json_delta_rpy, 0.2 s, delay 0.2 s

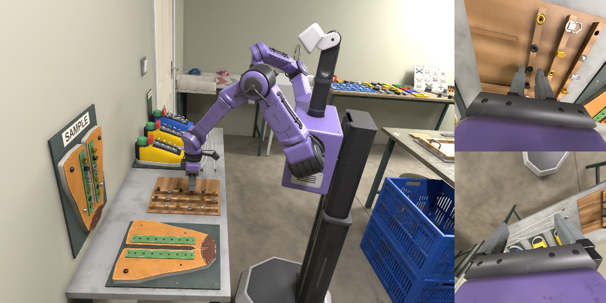R 325 -224 318, 0 0 -100, 0 100 0, 94. L 471 182 45, 0 0 -100, -28 96 0, 23. Base. Camera 141 1113 707, 19 -87 -45, -97 -25 8

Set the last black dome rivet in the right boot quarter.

{"left": {"position": {"x": 0.2, "y": -0.2, "z": -4.5}}}
